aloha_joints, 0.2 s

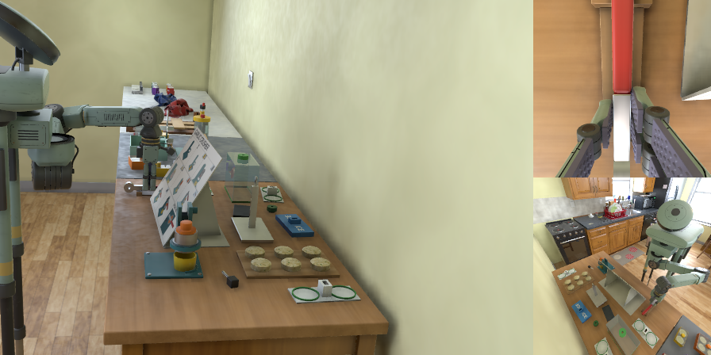R joints -97 102 73 124 70 97 -25, 542 203 37, 0 0 -100, -8 -100 0, 16. Torso joints 603. Base. Camera 305 -1812 669, 30 91 -27, 95 -29 9
[-1.695, 1.785, 1.274, 2.161, 1.226, 1.691, -0.439, 0.13, 0.603, 0.000, 0.000, 0.000]

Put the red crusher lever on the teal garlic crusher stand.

[-1.710, 1.831, 1.181, 2.130, 1.144, 1.737, -0.434, 0.00, 0.603, 0.000, 0.000, 0.000]
